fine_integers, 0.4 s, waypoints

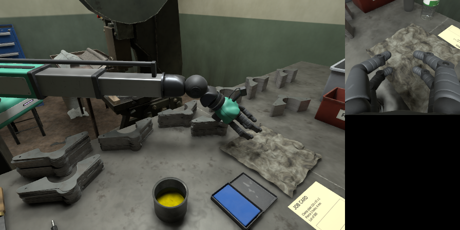R 1090 38 841, 81 5 -59, 6 -100 0, 42, tips 18 -29 147, 18 29 146, -18 29 147, -18 -29 147. Camera 899 -538 1220, -12 85 -52, 99 14 -1
108981,3771,84067,-27729,-822,-14098,4230,1842,-2916,14683,1842,2914,14630,-1842,2891,14662,-1842,-2905,14663

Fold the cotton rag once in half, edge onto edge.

113672,8533,83998,-29091,5708,-14817,4293,1842,-2943,14681,1842,2955,14624,-1842,2967,14657,-1842,-2946,14657
